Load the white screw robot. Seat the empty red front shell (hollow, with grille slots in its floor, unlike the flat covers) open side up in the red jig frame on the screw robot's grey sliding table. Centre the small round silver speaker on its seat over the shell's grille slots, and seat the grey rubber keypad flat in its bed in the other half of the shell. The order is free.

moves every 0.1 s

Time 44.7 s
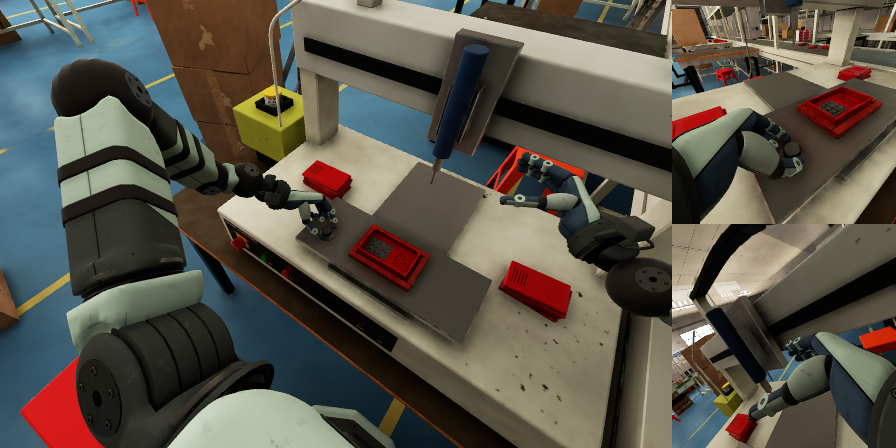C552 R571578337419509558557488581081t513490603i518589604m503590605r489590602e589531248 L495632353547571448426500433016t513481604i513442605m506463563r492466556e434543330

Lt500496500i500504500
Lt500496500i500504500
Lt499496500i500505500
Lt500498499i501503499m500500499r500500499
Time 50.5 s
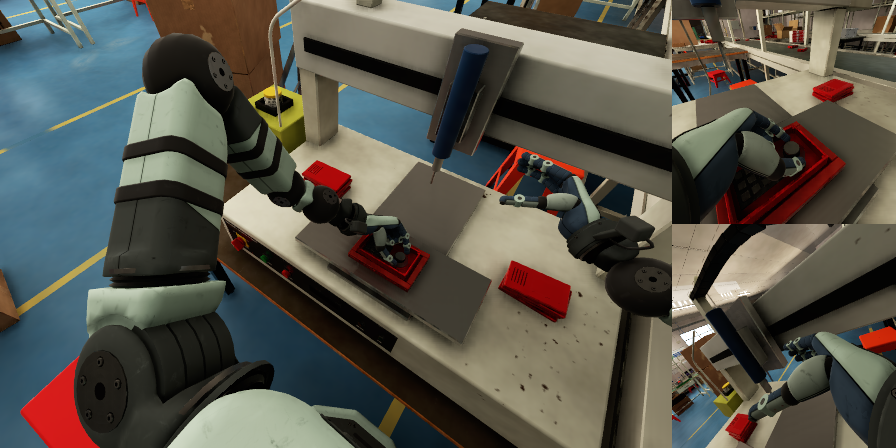C552 R571578337419509558557488581081t513490603i518589604m503590605r489590602e589531248 L533629335547571448426500433018t513482605i513440605m506463555r492465548e459538332

Lm500502506r500501504
L500494499t500499500m499500505r500501505
L499485500m499499504
L494474502t499503500i500496500r500501504
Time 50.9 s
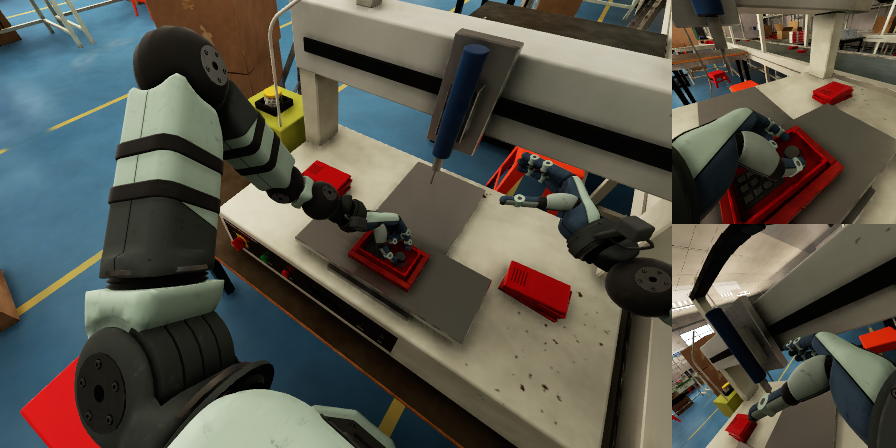C552 R571578337419509558557488581081t513490603i518589604m503590605r489590602e589531247 L532625335547571448426500433018t513482605i513439605m505464561r492466554e458536331

L487464505499498499500t499507500i500493500r500500502
L473464509499496499500t500510500i500491500
L459472510499493498500t500511500i500490500
L449480510498491497500t500511500i500489500
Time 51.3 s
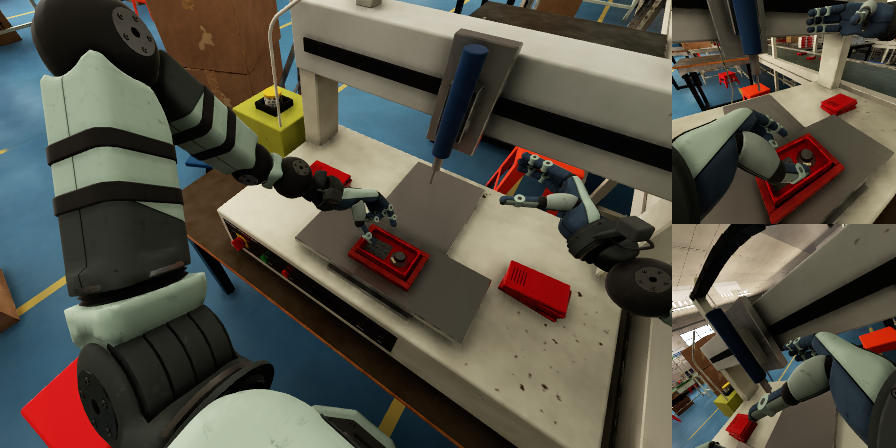C552 R571578337419509558557488581081t513490603i518589604m503590605r489590602e589531248 L520612339553569450431501428035t513493605i513428605m505463562r492466555e446527324

L446484510498490497500t500512500i500489500
L446485510498490497500t500512500i500489500e469490478
L446484509498491497500t500511499i500490499e487487481
L452486508498492497500t500508498i500493498e501487487
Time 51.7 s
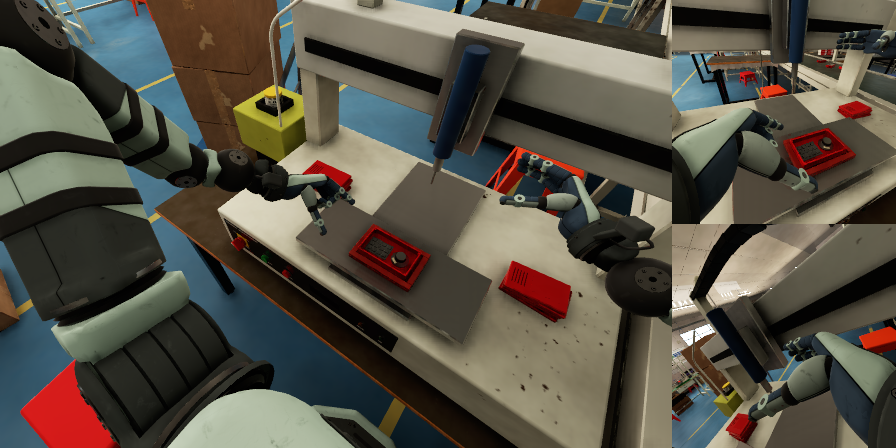C552 R571578337419509558557488581081t513490603i518589604m503590605r489590602e589531248 L498606344563565456442501419057t513508604i513413605m505463562r492466555e433522314

L460488507499493498500t500504499e507491494
L473492504499495499500e506495499
L487496501e504498501
hold
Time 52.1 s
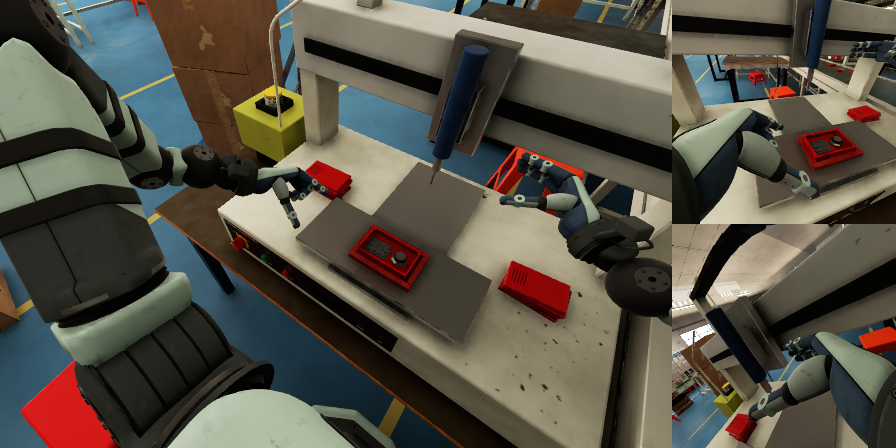C552 R571578337419509558557488581081t513490603i518589604m503590605r489590602e589532248 L488604346566563459447501415059t512511603i513415605m505463562r492466555e435519312

hold
hold
hold
hold
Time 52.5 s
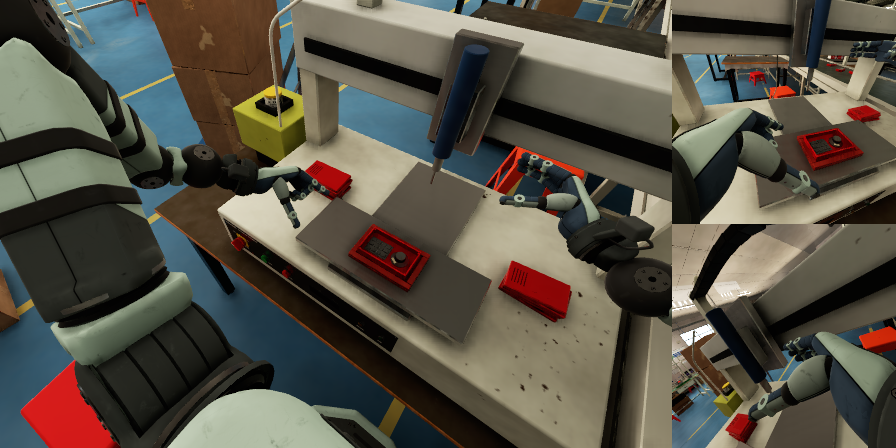C552 R571578337419509558557488581081t513490603i518589604m503590605r489590602e589532248 L488604346566563459447501415059t512510603i513415605m505463562r492466555e435519312

hold
hold
hold
hold
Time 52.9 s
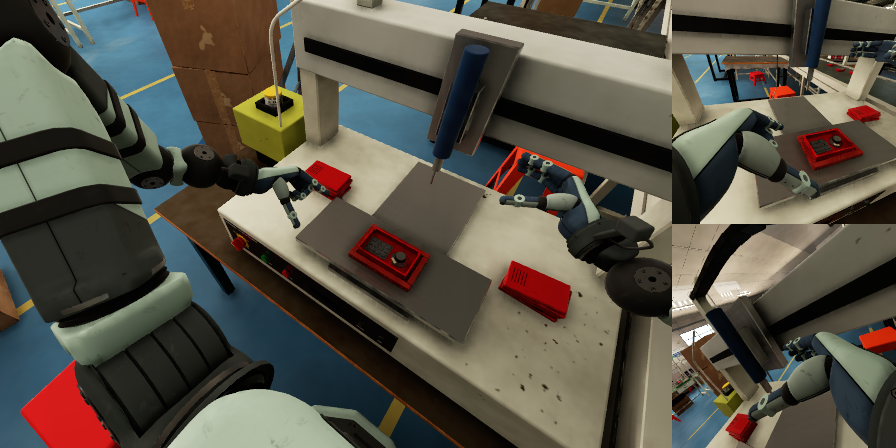C552 R571578337419509558557488581081t513490603i518589604m503590605r489590602e589531248 L488604346566563459447501415059t512510603i513415605m505463562r492466555e435519312

done
